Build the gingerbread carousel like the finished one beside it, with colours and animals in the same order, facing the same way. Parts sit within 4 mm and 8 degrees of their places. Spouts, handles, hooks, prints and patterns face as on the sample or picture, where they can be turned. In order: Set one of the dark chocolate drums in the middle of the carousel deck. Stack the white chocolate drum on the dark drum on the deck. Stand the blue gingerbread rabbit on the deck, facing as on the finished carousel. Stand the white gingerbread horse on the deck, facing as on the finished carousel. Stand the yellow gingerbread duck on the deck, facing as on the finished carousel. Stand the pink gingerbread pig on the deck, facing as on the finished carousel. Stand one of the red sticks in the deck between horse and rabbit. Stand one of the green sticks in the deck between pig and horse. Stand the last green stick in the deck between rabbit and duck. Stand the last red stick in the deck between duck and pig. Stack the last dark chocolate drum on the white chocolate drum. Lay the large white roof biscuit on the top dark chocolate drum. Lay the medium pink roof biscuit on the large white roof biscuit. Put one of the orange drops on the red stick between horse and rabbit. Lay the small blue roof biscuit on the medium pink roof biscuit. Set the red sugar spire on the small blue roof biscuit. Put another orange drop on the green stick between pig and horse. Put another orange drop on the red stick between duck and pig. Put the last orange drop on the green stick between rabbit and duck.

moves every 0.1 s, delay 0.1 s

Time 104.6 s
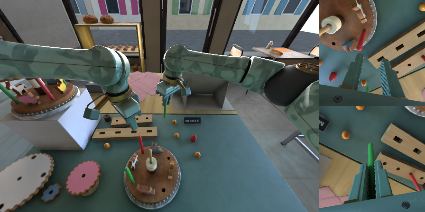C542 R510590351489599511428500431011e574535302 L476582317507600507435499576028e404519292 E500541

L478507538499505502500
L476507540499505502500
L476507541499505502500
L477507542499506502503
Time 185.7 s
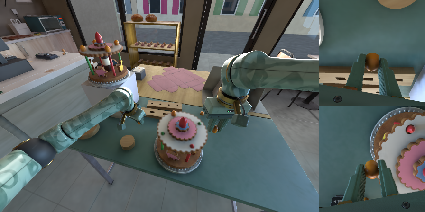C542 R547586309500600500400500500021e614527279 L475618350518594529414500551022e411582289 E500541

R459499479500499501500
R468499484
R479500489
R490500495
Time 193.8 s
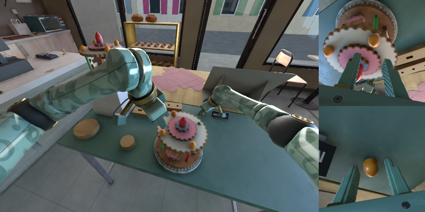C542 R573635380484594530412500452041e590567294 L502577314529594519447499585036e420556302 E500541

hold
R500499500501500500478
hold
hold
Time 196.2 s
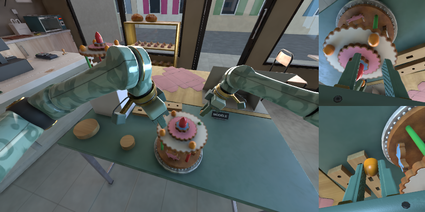C542 R553600346468594512464500407021e614553282 L502576314529594518447500585036e420555302 E500541

R483473467500480500500
R484474468500481500500
R486476470499483500500
R489482477499487500500
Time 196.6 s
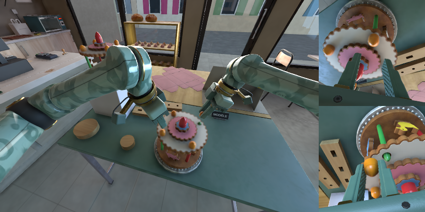C542 R546589332465594503491500400021e616548280 L502576314529594518447500585036e420555302 E500541

R492488485499491500500
R495494493499495501500
R498497498
R500499499
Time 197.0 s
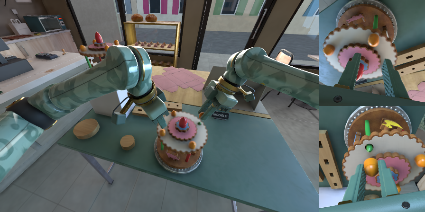C542 R543585327465594499502499400021e616546280 L502576314529594518447500585036e420555302 E500541

hold
hold
R500503500
R500508500e501501499
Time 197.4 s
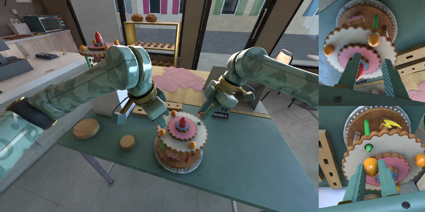C542 R543585327464593498502499400021e616546280 L502576314529594518447500585036e420555302 E500541

R500514499
R501517499
R501517499
R500514500
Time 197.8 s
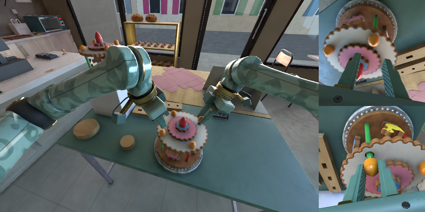C542 R544592327465593498502499400021e616548280 L502576314529594518447500585036e420555302 E500541

R500509499
R500504499
R500501499
hold
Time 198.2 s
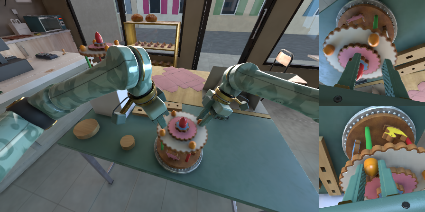C542 R544595327465593498502499400021e616550279 L502576314529594518447500585036e420555302 E500541

hold
R500500500500500500514
hold
hold
hold
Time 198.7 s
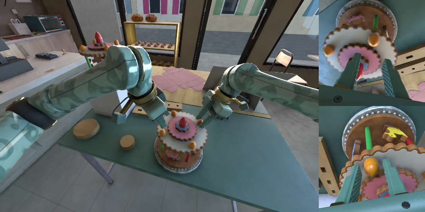C542 R544595327465593498502499400035e616550279 L502576314529594518447500585036e420555302 E500541

R500498499 L499499500
R501495499 L493500502
R504490499 L485500505
R508484499 L473500509
R514479497 L463501513
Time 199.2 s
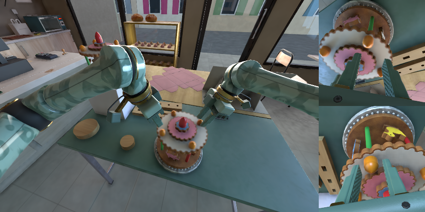C542 R545592327464593498502499400035e617549279 L497576316529594519447500585036e417555301 E500541

R523479493 L456501515e466509483
R530481490 L454501516e467510481
R535484487 L454501516e469508480
R537485486 L454501516e471506480
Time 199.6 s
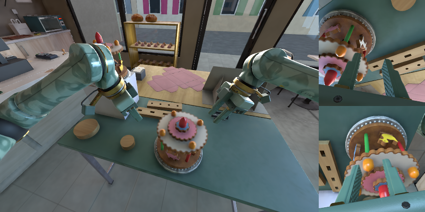C542 R556584324464593499502499400035e622545273 L478577323530594518447500585036e403559295 E500541

R537486486 L453501516
R534488487 L453501517
R526491490 L456501516
R517494494 L460501514
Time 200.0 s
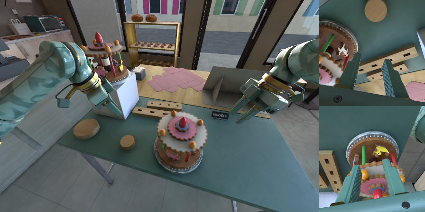C542 R571578318464593499502500400035e630543261 L458577331529594518447500585036e390561286 E500541

R508497497 L469501511
R503499499 L479501508e495503494
L490500504
hold
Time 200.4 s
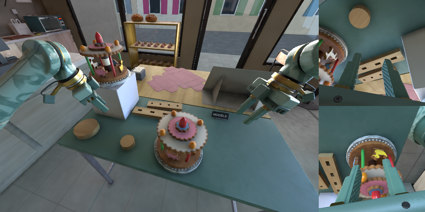C542 R574577316464593499502499400035e631542258 L446578336529594518448500585036e385562281 E500541

hold
hold
hold
hold
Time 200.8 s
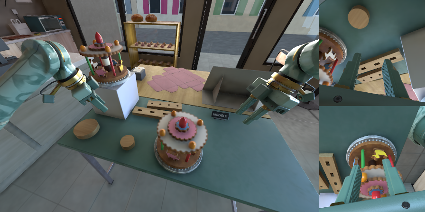C542 R574577317464593498502499400035e631542258 L446578336529594518447500585036e385562281 E500541

hold
hold
hold
hold
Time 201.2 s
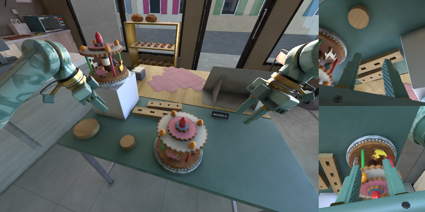C542 R574577317464593498502499400035e631542258 L446578336529594518447500585036e385562281 E500541

hold
hold
hold
hold
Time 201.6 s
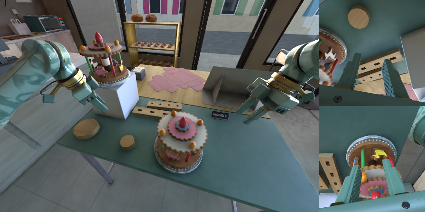C542 R574577317464593498502499400035e631542258 L446578336529594518447500585036e385562281 E500541

done
